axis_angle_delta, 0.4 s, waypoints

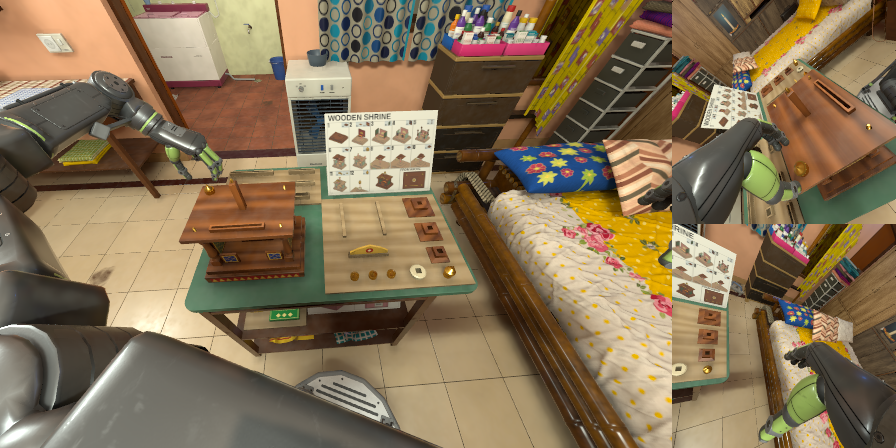R 409 -320 1183, 0 0 -100, 96 -26 0, 96, tips 15 -12 123, 21 106 124, 4 106 125, -13 107 122, -28 104 102. L 455 517 1026, -1 0 -100, -36 93 1, 54, tips 14 -12 125, 24 -82 126, 6 -82 125, -10 -40 66, -21 -39 60. Base. Head 18 50. Camera 95 25 1417, 61 20 -77, 31 -95 0

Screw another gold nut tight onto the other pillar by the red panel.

right position: 0.0 0.0 0.0
left position: 6.0 -14.9 -0.6; rotation: 0.00 -0.04 1.00 21.6; gripper: 5.5; thumb: 0.0 0.0 0.0; index: 0.0 -0.1 0.0; middle: 0.0 0.0 0.0; ring: 0.0 -0.1 -0.1; little: 0.0 0.0 0.0
base: 0.0 0.0 0.0
